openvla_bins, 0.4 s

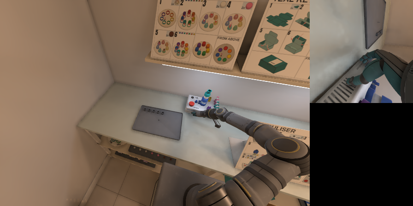R 332 84 854, 26 5 96, -96 -4 26, 66, tips 20 1 105, 20 79 106, 6 80 105. Base. Head 17 49. Camera 735, 0 -66 -75

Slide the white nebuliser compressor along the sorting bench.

125 133 119 128 128 128 223 127 126 127 128 129 127 128 129 128 128 128 128 128 128
